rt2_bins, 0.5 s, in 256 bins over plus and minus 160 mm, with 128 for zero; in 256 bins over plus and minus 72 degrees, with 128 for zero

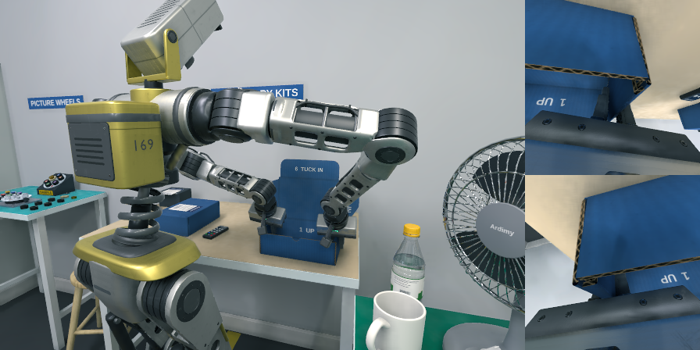R 420 -343 26, 56 8 -82, -17 99 -2, 9. L 382 -120 40, 55 18 -81, -14 98 13, 14. Base. Camera -439 -567 415, 85 49 -19, 50 -87 -1

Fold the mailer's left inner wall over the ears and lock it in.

0 128 128 128 128 128 128 241 130 137 122 128 128 129 190 128 128 128
